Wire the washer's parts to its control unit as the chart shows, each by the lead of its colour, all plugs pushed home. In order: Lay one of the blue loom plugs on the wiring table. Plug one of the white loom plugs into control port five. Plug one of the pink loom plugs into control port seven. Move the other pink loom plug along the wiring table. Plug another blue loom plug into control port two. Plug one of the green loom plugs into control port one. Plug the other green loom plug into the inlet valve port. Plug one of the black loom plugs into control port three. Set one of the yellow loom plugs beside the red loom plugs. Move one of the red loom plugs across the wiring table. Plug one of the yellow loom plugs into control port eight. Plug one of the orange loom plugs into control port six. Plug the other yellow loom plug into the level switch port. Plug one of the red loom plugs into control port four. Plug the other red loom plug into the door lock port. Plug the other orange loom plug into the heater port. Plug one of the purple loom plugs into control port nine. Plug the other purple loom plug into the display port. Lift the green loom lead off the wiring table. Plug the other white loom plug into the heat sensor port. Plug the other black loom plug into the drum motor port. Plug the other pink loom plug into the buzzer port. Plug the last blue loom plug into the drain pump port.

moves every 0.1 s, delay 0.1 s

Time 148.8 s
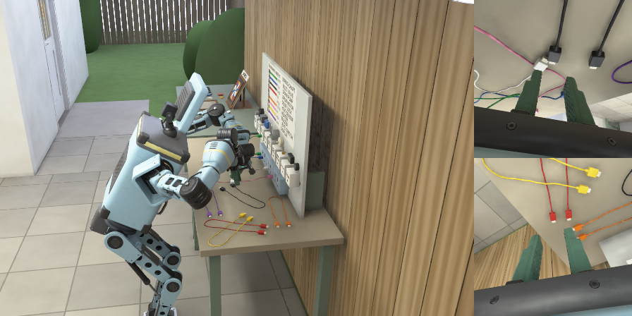C524 R498727700520598497517500599030e459706639 L494771804475586544414500449030e473699844

L496531510500498500500
L496526507
L497519504
L499510501
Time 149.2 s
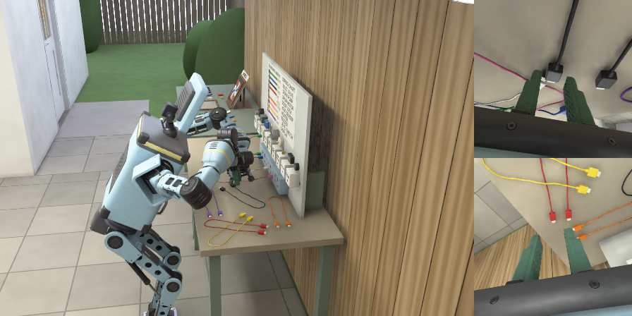C524 R498727701520598497517500599030e459706639 L493783807474586543415500448030e475704846

hold
hold
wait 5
L500500500500500500470
hold
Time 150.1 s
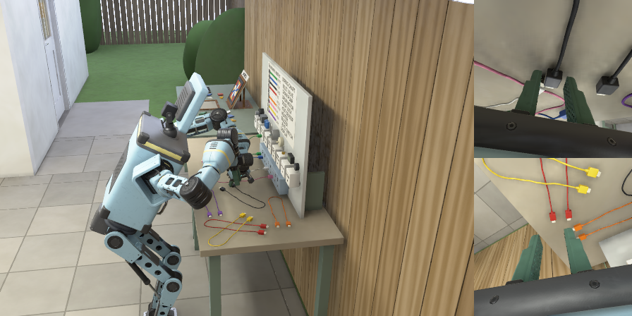C524 R498727701520598497517500599030e459706639 L493783807474586543415500448030e475705846

hold
hold
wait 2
L499489500500502500500
L499478502500505500500
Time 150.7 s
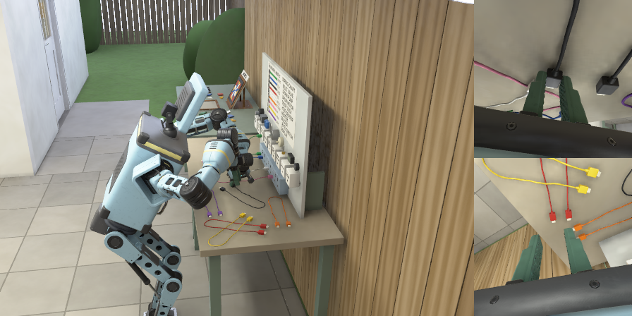C524 R498727701520598497517500599030e459706639 L493783807474586543414500448019e474704846

L502470507500513500500e492478505
L506468512500522500500e490476508
L510473519500527500500e489480514
L513481525500529501500e488485521
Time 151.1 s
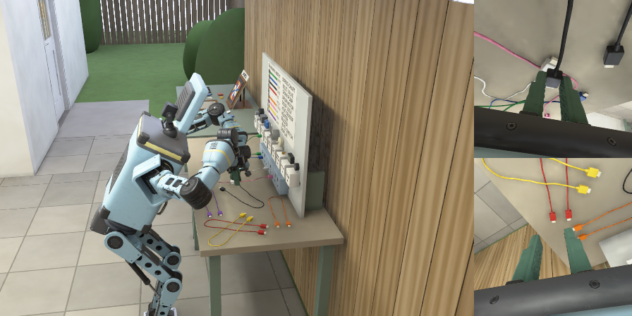C524 R498727700520598497517500599030e459706639 L495770810486587548405501470019e470695850

L515489529500530501500e488490524
L517494531500530500500
L518498532500529500500
L518500533500530500500
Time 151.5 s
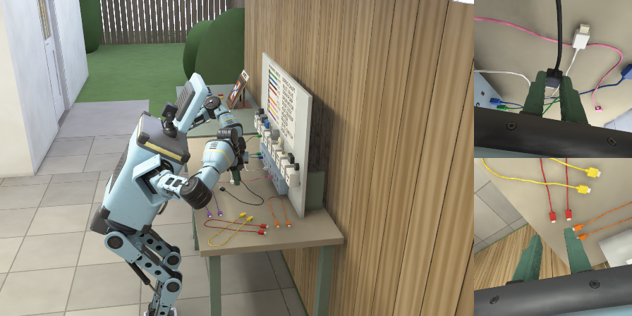C524 R498727701520598497517500599030e459706639 L502766823508587550401500515019e465692863

L517501533500530500500
L517500532500530500500
L518500532501530500500e475502536
L517500532500530500500e473512539
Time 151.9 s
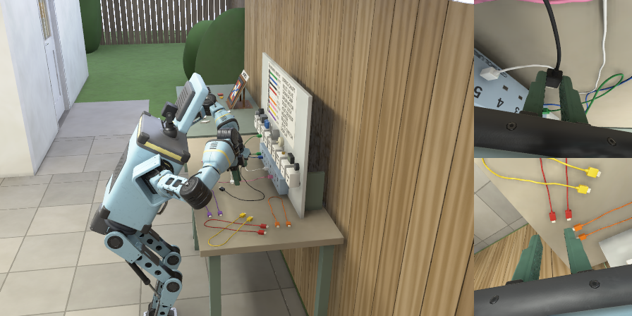C524 R498727701520598497517500599030e459706639 L510766837529586541418500557019e455693879

L517500531500530501500e471520542
L517501532500530500500e469520538
L516501530500530500500e468515532
L515503529500530500500e469513527
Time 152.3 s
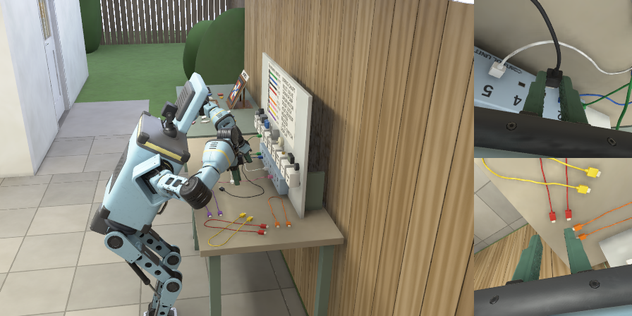C524 R498727701520598497517500599030e459706639 L517766851544586525450500587019e442701895

L516506524500526500500
L516511519500521500500
L516513512500512500500
L514511506500505500500
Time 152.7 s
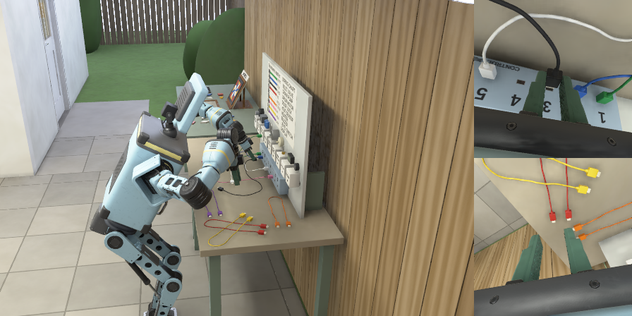C524 R498727701520598497517500599030e459706639 L524769861550586508484500599019e437706901

L508506501
hold
hold
L500500500
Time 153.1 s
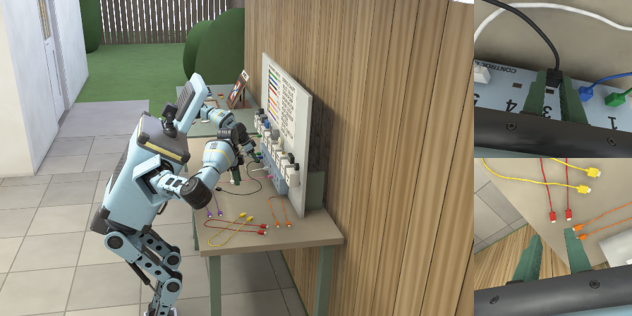C524 R498727701520598497517500599030e459706639 L527772861550586507486500599019e438707900

hold
hold
hold
hold
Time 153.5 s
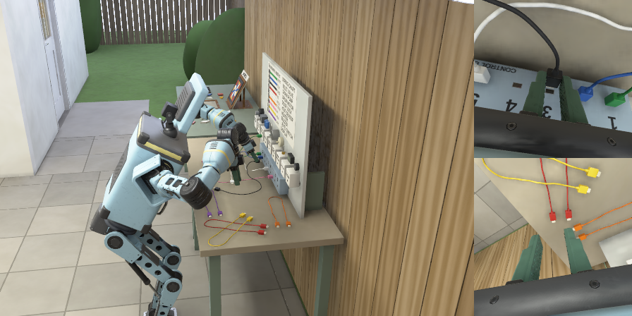C524 R498727701520598497517500599030e459706639 L528772861550586507486500599019e438707900

hold
hold
L502500502
L505500503
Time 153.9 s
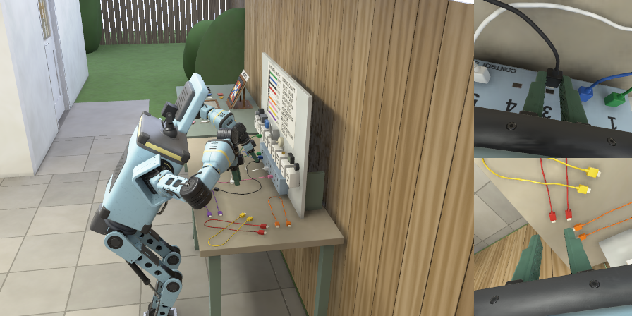C524 R498727701520598497517500599030e459706639 L528772861550586507486500599019e438707900

L509501503
L511501502
L510500502
L509500502
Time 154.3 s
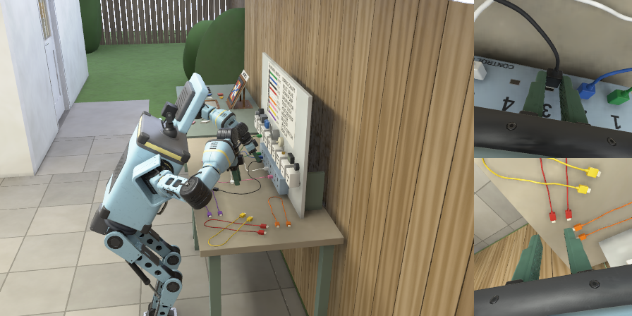C524 R498727701520598497517500599030e459706639 L532772863550586507486500599019e441707899

L510500502
L512499502
L515500502
L515500503
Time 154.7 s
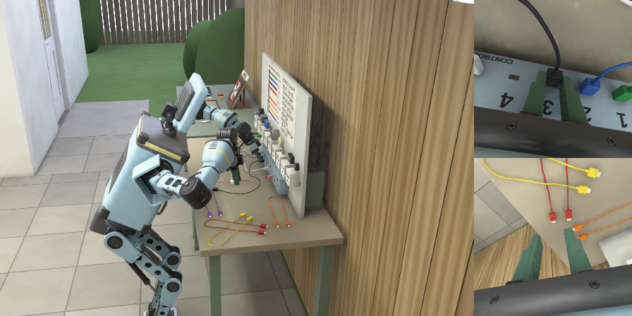C524 R498727701520598497517500599030e459706639 L534772863549587507486500599019e443707897

L507499501
L502499501
L501499500
L501499500
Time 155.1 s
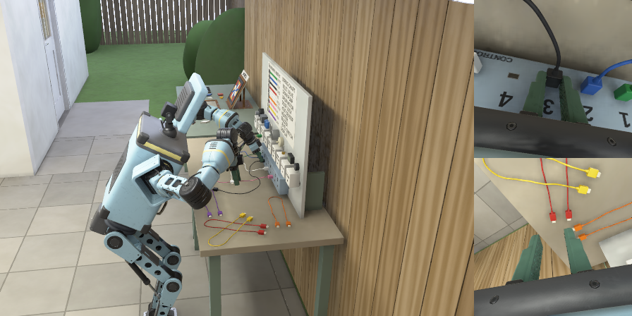C524 R498727701520598497517500599030e459706639 L535772863549587507486500599019e443707897

hold
hold
R500500500500500500507 L502499500500501499511
hold
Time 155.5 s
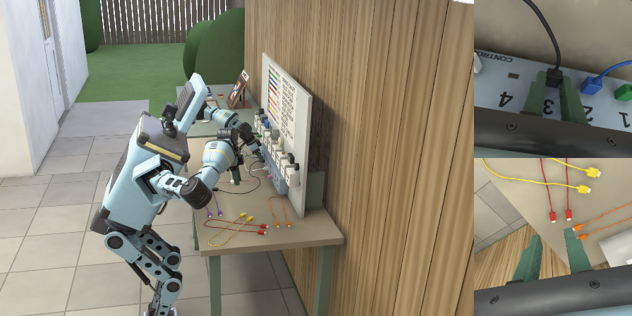C524 R498727701520598497517500599037e459706639 L535772863550587507486500599023e443708897

L501499500500500499500
hold
R501501501500499500500 L498499500
R504508505500495498500 L495492500e496493501
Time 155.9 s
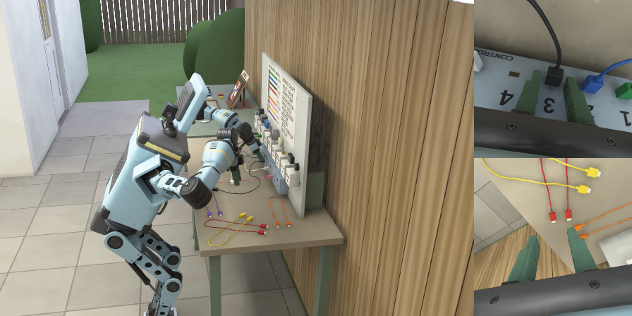C524 R498727701520598497516500599037e459706639 L535772863550586507486500599030e442708898

R507516510500490496500 L491482501500500501500
R509525513501484494500 L486470502500500502500
R510533515501479492500 L482463504499500503500
R510539515502477491500 L481457507499500504500
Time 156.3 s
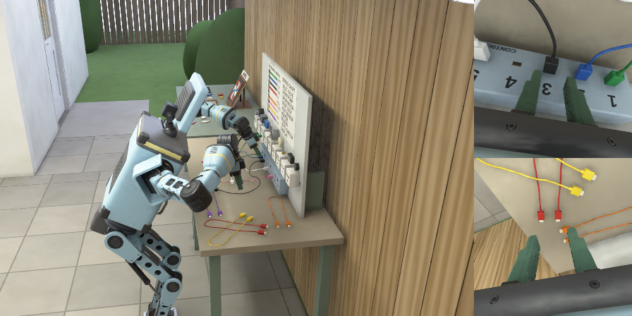C524 R502737706529596503494499600037e458710638 L529760864548587507486500599030e437703900

R509543514502475491500 L480455510499500505500e484492506
R507546511503474491500 L477457512499500506500e483495507
R505546509504474491500 L473461515499500506500e482498508
R503541507504477491500 L468466519499500506500e480507511
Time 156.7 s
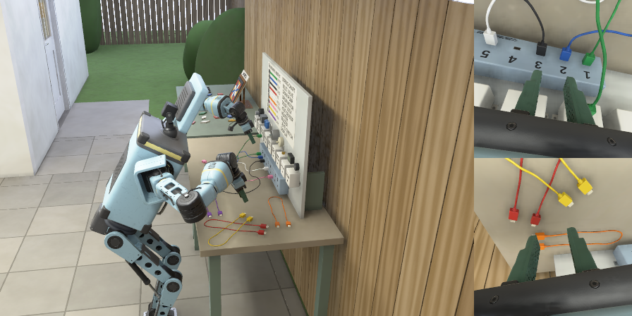C524 R506757711537591519457498590037e452720633 L519741870542591505486500599030e429700903

R502536506503480492500 L462473522499500506500e477512513
R502527504502485495500 L459481525500499506500e473514514
R501518502502490497500 L457486526500500506500e472515513
R500509501501495498500 L456490526499500506500e470512511
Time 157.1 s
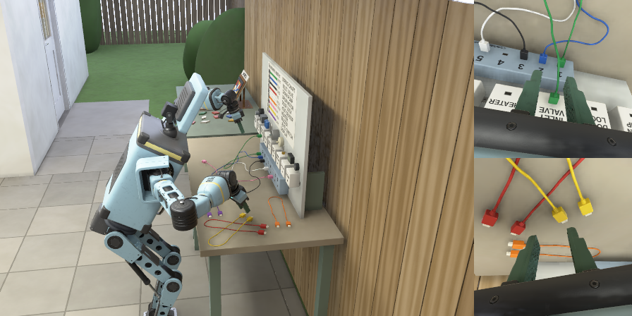C524 R507769713538587531437500577037e447724630 L502732880534594505486500599030e417706909

L455490526499500506500e469510509
R500500500 L455490526499500506500e471514508
L456491526499500506500e473517507
L460492524499499506500
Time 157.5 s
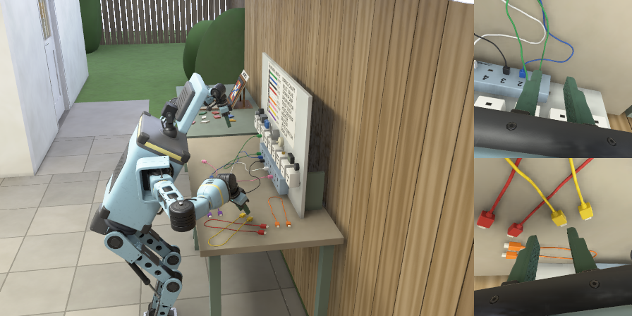C524 R506769713538587532436500577037e446725630 L483728891527596503486500599030e404712913

L465493521500499505500
L473495516500500504500
L482496511500500503500
L491498506
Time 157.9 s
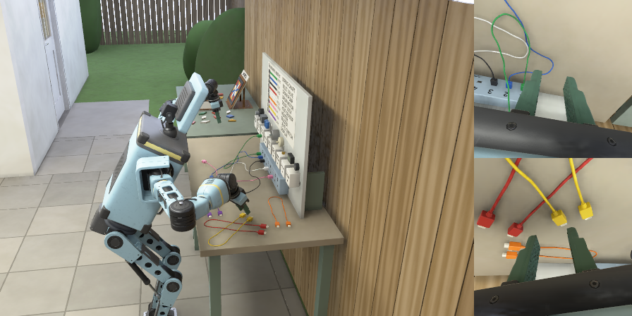C524 R506769713538587532436500577037e446725630 L471725899522598503486500599030e397715914

hold
hold
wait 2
R504500511
R509500521
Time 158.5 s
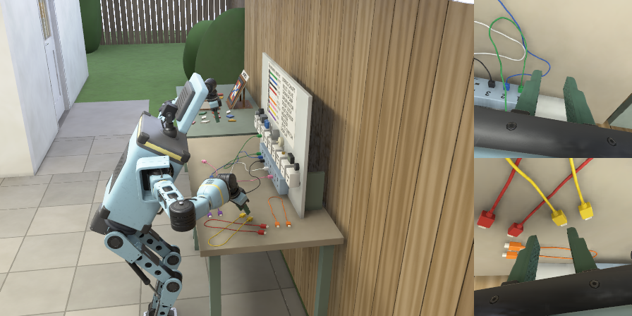C524 R507769714538587532436500577037e448725631 L470725899521598503486500599030e397715914

R514502522
R516504518
R517505515e520498512
R517505514
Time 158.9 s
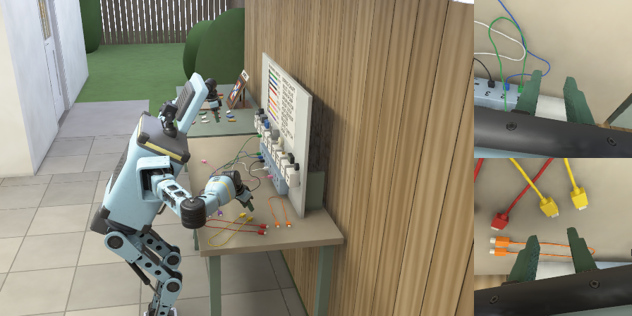C524 R513771722538587532436500577037e459724637 L470725899521598503486500599030e397715914

R512510510
R506516506
R503518503
R503518502
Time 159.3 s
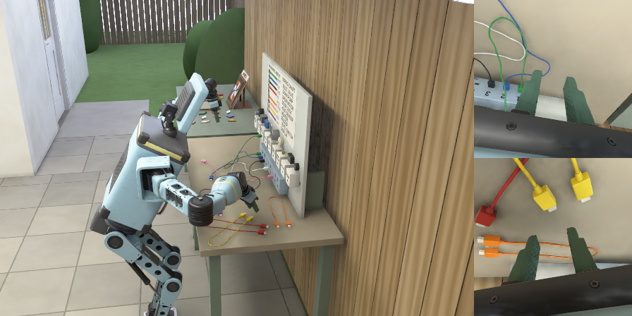C524 R518776726538587532436500577037e463726640 L470725899521598503486500599030e397715914

R503519503
R503518502
R497511498
R491505493
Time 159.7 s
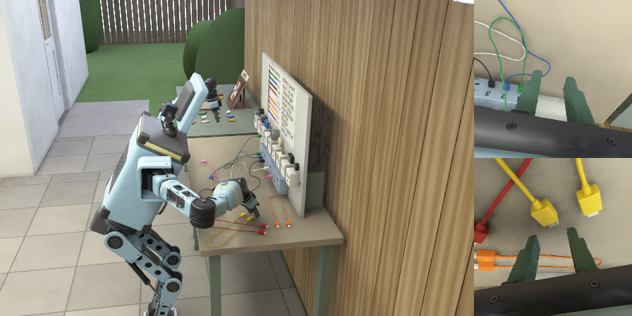C524 R519783727538587532436500577037e464729640 L470725899521598503486500599030e397715914

R489502490
R489502490
R489502490
R490501491
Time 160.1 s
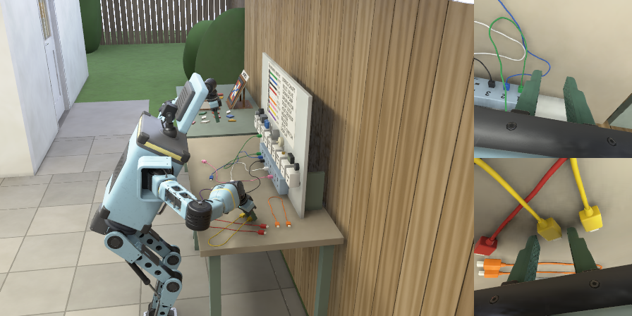C524 R514784723538587532436500577037e459729636 L470725899521598503486500599030e397715914

R494501495
hold
hold
R500500500
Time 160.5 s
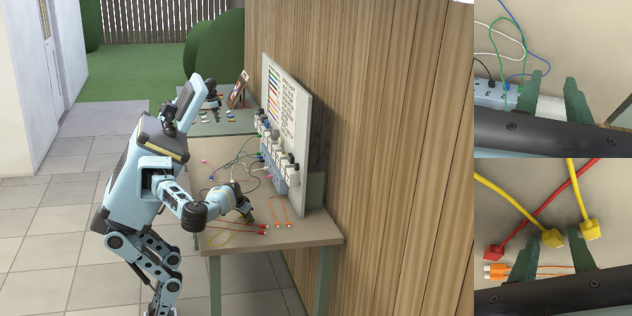C524 R512785721538587532436500577037e457729635 L470725899521598503486500599030e397715914

R500500500500499500463
hold
R500500500
hold
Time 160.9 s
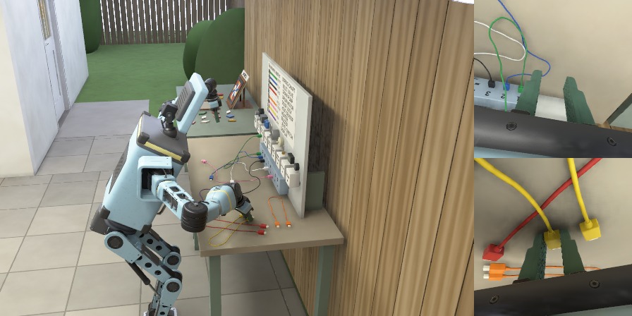C524 R512785721538587532435500576019e457729635 L470725899521598503486500599030e397715914

hold
hold
R501492497500501500500
R504484493500503500500
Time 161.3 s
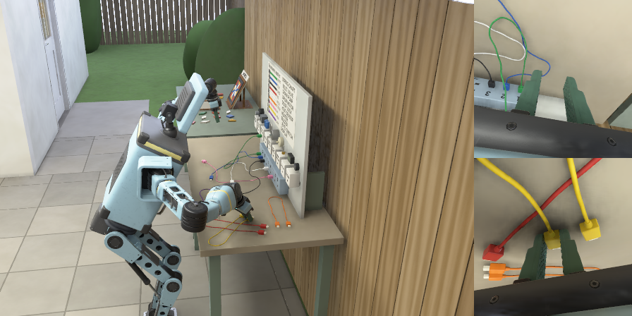C524 R512784721538587532436500577019e456729635 L470725899521598503486500599030e397715914

R510482482500506500500
R516485471500509500500
R520490462500511500500
R523494458500513499500
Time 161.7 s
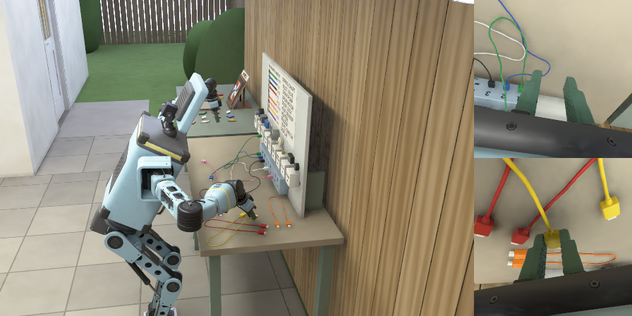C524 R518777710542587527445500584019e451727632 L470725899521598503486500599030e397715914

R523497456500514499500
R523498456500514499500
R523500457500514500500
R522503459500513500500
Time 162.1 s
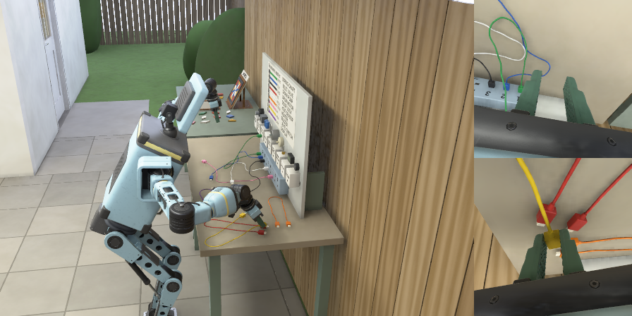C524 R528776691547586519464500593019e445727629 L470725899521598503486500599030e397715914

R517510467500511499500
R511517477500509499500
R506519488e501500500
R502516497499502500500
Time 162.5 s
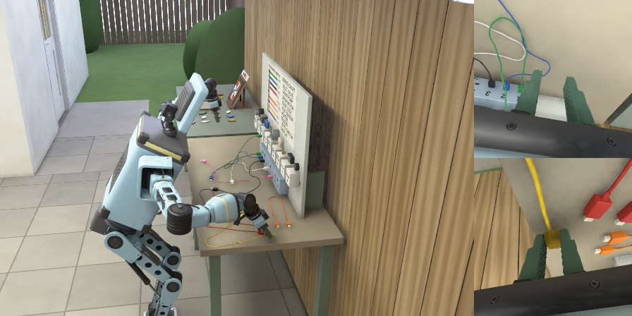C524 R533783680550586513476500597019e444727629 L470725899521598503486500599030e397715914

R500509500
hold
hold
R500500500500500500511
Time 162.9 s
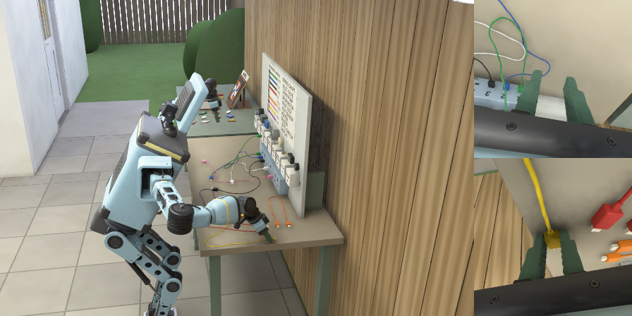C524 R533785680550586511477500597019e444727629 L470725899521598503486500599030e397715914

hold
hold
hold
R499498500
R496493499
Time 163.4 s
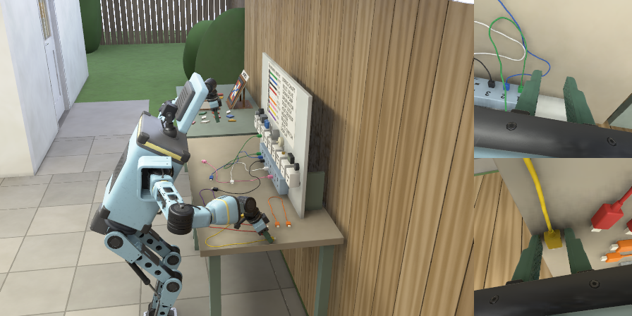C524 R533785680550586511477500597030e444727629 L470725899521598503486500599030e397715914

R493486498
R492477498
R492472498
R495473499
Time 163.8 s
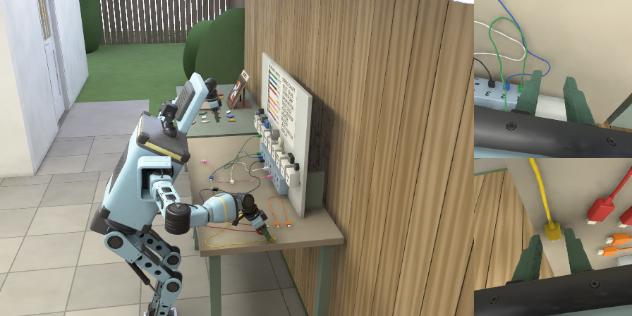C524 R530777679550586511477500597030e440726627 L470725899521598503486500599030e397715914

R499477500
R501486500
hold
R500500500
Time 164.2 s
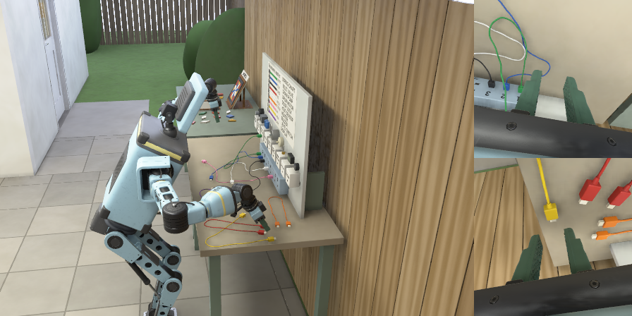C524 R529769679550586511477500597030e440725627 L470725899521598503486500599030e397715914

hold
R499500501501501500500
R496500504501505500500
R491500509500510500500
R485500514500516501500
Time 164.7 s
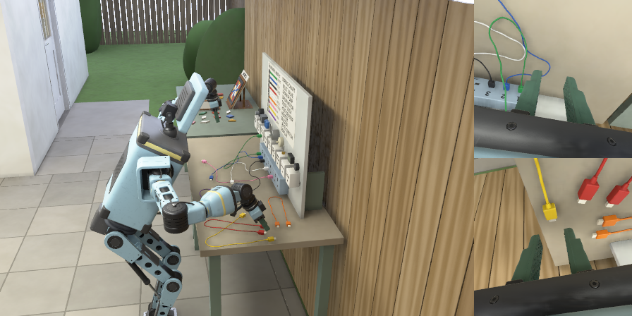C524 R528769680550586509482500598030e441725627 L470725899521598503486500599030e397715914

R482500517500520501500
R482501517500520501500
R483501516500518501500
R486500512500515501500e516497507
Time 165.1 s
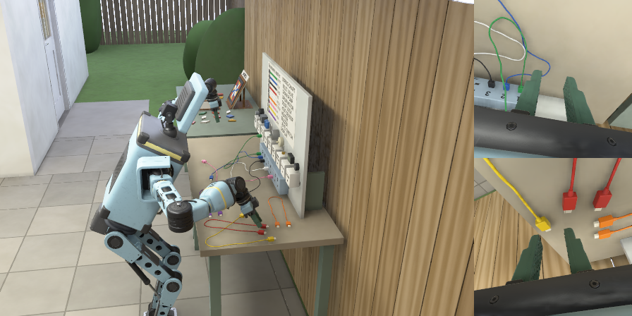C524 R521769687550586495510500599030e447725630 L470725899521598503486500599030e397715914

R490500509500510500500e511496505
R495500505500505500500
hold
hold
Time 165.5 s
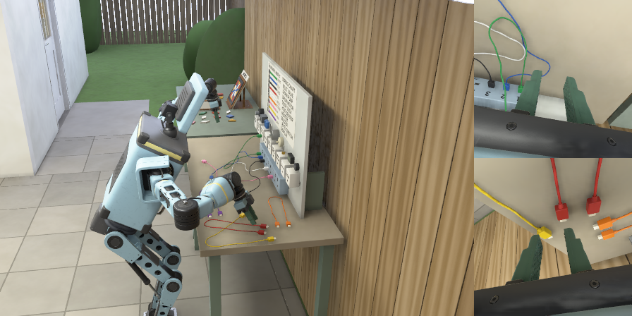C524 R517769690549586488523500597030e450724631 L470725899521598503486500599030e397715914

hold
hold
R505509502
R511519504
R514527506
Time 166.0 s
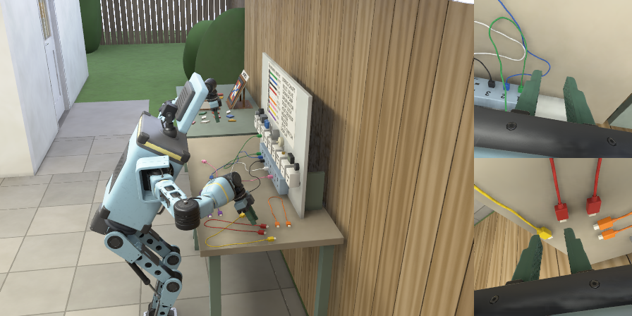C524 R519772691549587488523500597030e452725632 L470725899521598503486500599030e397715914

R514530506
R510526504
R505518502
R502509501
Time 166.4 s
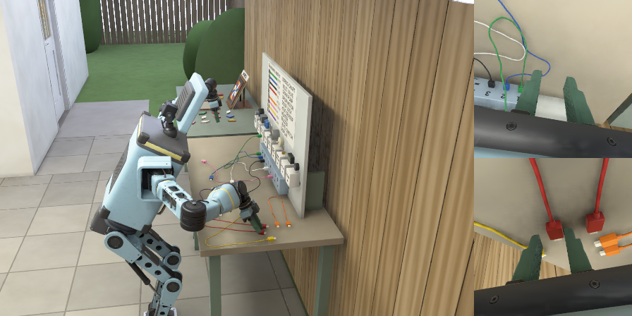C524 R524783693549587488523500597030e456729635 L470725899521598503486500599030e397715914

hold
hold
hold
R500500500500500500470
hold
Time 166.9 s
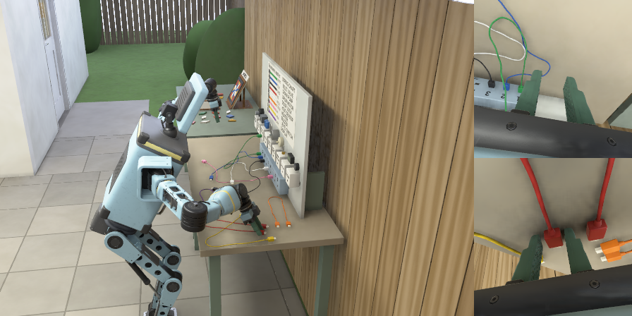C524 R524785693549587488523500597029e456729635 L470725899521598503486500599030e397715914

hold
hold
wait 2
R499489501500499500500
R499477503500498500500
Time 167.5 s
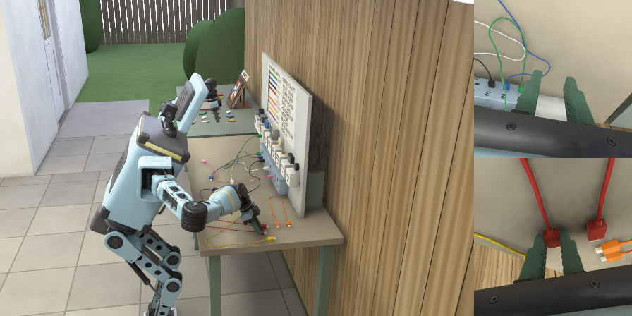C524 R524785693549587488523500597019e456728635 L470725899521598503486500599030e397715914

R497466508500495500500
R495459513500491500500
R494454517500488500500e501483500
R493452520500486500500
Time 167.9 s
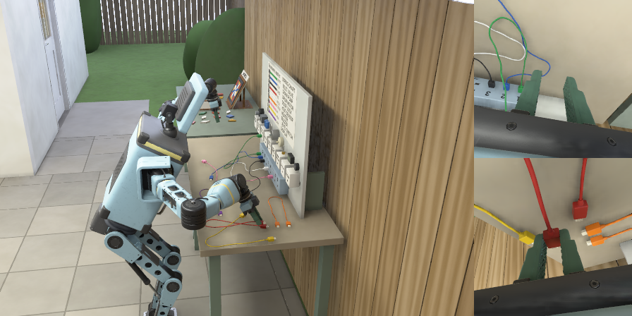C524 R522769698550586494513500599019e456723635 L470725899521598503486500599030e397716914

R491452522500485501500
R490452524500484501500
R488456529500483500500
R485463535500482500500
